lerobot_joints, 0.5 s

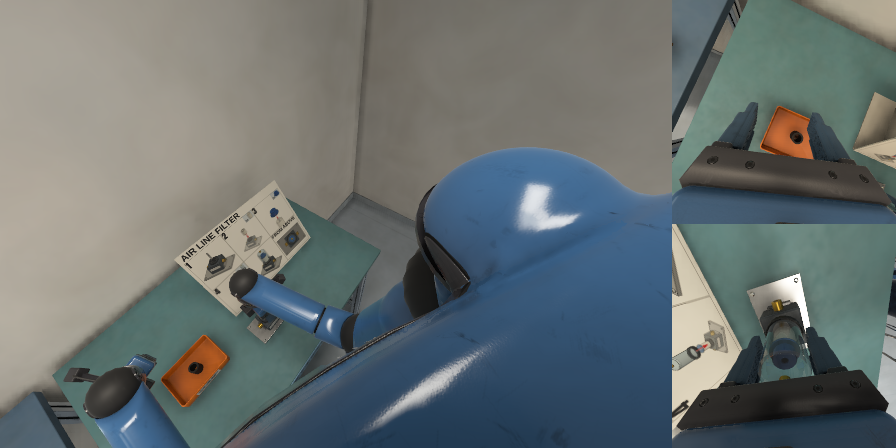R joints -26 7 92 0 -98 -73, 437 -39 938, 0 0 -100, -99 -16 0, 58. L joints 4 -10 122 -12 -85 -157, 461 286 1039, 44 24 -86, 47 -88 0, 69. Torso joints 845. Base. Camera 86 -48 1763, 46 -39 -80, -65 -76 0
{"right_j1.pos": -26.3, "right_j2.pos": 6.6, "right_j3.pos": 91.6, "right_j4.pos": 0.1, "right_j5.pos": -98.1, "right_j6.pos": -72.8, "right_grip.pos": 62, "left_j1.pos": 3.6, "left_j2.pos": -9.7, "left_j3.pos": 122.2, "left_j4.pos": -12.1, "left_j5.pos": -84.7, "left_j6.pos": -157.4, "left_grip.pos": 73, "t1.pos": 845.0, "forward.pos": 0.0, "left.pos": 0.0, "turn_left.pos": 0.0}

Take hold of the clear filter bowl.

{"right_j1.pos": -26.3, "right_j2.pos": 6.7, "right_j3.pos": 91.3, "right_j4.pos": 0.2, "right_j5.pos": -98.2, "right_j6.pos": -117.0, "right_grip.pos": 19, "left_j1.pos": 3.6, "left_j2.pos": -9.7, "left_j3.pos": 122.2, "left_j4.pos": -12.1, "left_j5.pos": -84.7, "left_j6.pos": -157.4, "left_grip.pos": 73, "t1.pos": 845.0, "forward.pos": -0.1, "left.pos": 0.0, "turn_left.pos": 0.0}
